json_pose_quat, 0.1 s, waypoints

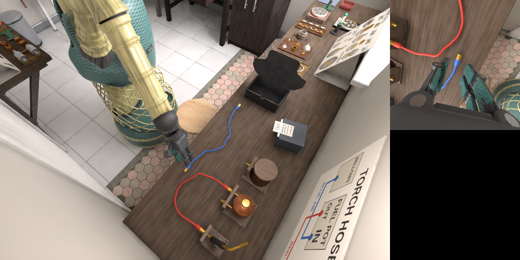R 627 -517 81, 30 -10 -95, -93 21 -31, 36. Base. Camera 805 -814 889, -20 47 -86, 93 37 -2
{"arm": {"position": [0.627, -0.517, 0.081], "rotation": [0.085, -0.615, 0.773, -0.135], "gripper": 0.036}, "base": [0.000, 0.000, 0.000]}

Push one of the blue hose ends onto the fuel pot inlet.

{"arm": {"position": [0.627, -0.518, 0.053], "rotation": [0.093, -0.603, 0.783, -0.126]}, "base": [0.000, 0.000, 0.001]}
